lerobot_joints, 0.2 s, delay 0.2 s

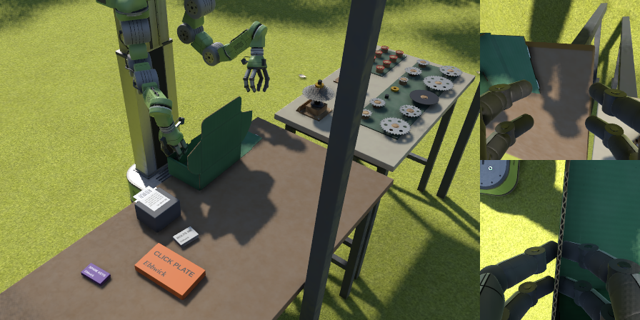R joints 31 -6 85 28 69 -144 21, 482 -379 845, 3 20 -98, 99 16 6, 0, tips 19 -7 146, 18 6 146, -18 2 144, -18 -12 145. L joints 4 -24 75 82 87 -150 -21, 488 127 929, 29 -36 -89, 12 93 -34, 52, tips 18 34 146, 18 -34 147, -18 -34 146, -18 34 146. Torso joints 617. Base. Camera 1592 -1349 2002, -49 60 -63, 77 64 1
{"right_j1.pos": 30.6, "right_j2.pos": -6.1, "right_j3.pos": 85.2, "right_j4.pos": 27.6, "right_j5.pos": 68.6, "right_j6.pos": -143.8, "right_j7.pos": 20.6, "right_grip.pos": 0, "right_thumb_x.pos": 18.6, "right_thumb_y.pos": -6.9, "right_thumb_z.pos": 145.8, "right_index_x.pos": 18.4, "right_index_y.pos": 6.2, "right_index_z.pos": 145.7, "right_middle_x.pos": -18.4, "right_middle_y.pos": 2.1, "right_middle_z.pos": 144.5, "right_ring_x.pos": -18.4, "right_ring_y.pos": -11.6, "right_ring_z.pos": 144.6, "left_j1.pos": 3.6, "left_j2.pos": -24.3, "left_j3.pos": 75.3, "left_j4.pos": 81.9, "left_j5.pos": 86.6, "left_j6.pos": -150.4, "left_j7.pos": -21.4, "left_grip.pos": 41, "left_thumb_x.pos": 17.9, "left_thumb_y.pos": 34.1, "left_thumb_z.pos": 146.1, "left_index_x.pos": 18.4, "left_index_y.pos": -33.8, "left_index_z.pos": 146.7, "left_middle_x.pos": -18.4, "left_middle_y.pos": -33.7, "left_middle_z.pos": 146.4, "left_ring_x.pos": -18.4, "left_ring_y.pos": 33.7, "left_ring_z.pos": 146.4, "t1.pos": 616.9, "forward.pos": 0.0, "left.pos": 0.0, "turn_left.pos": 0.0}

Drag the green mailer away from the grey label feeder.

{"right_j1.pos": 25.6, "right_j2.pos": -20.1, "right_j3.pos": 94.2, "right_j4.pos": 33.9, "right_j5.pos": 69.9, "right_j6.pos": -144.6, "right_j7.pos": 28.1, "right_grip.pos": 0, "right_thumb_x.pos": 18.5, "right_thumb_y.pos": 9.0, "right_thumb_z.pos": 137.4, "right_index_x.pos": 18.4, "right_index_y.pos": -17.1, "right_index_z.pos": 133.2, "right_middle_x.pos": -18.4, "right_middle_y.pos": -12.9, "right_middle_z.pos": 136.5, "right_ring_x.pos": -18.4, "right_ring_y.pos": 6.3, "right_ring_z.pos": 135.9, "left_j1.pos": 3.7, "left_j2.pos": -24.4, "left_j3.pos": 75.7, "left_j4.pos": 81.6, "left_j5.pos": 86.9, "left_j6.pos": -150.7, "left_j7.pos": -21.1, "left_grip.pos": 41, "left_thumb_x.pos": 17.9, "left_thumb_y.pos": 33.5, "left_thumb_z.pos": 146.2, "left_index_x.pos": 18.4, "left_index_y.pos": -33.8, "left_index_z.pos": 146.6, "left_middle_x.pos": -18.4, "left_middle_y.pos": -33.4, "left_middle_z.pos": 146.3, "left_ring_x.pos": -18.4, "left_ring_y.pos": 33.7, "left_ring_z.pos": 146.4, "t1.pos": 615.0, "forward.pos": 0.0, "left.pos": 0.0, "turn_left.pos": 0.0}
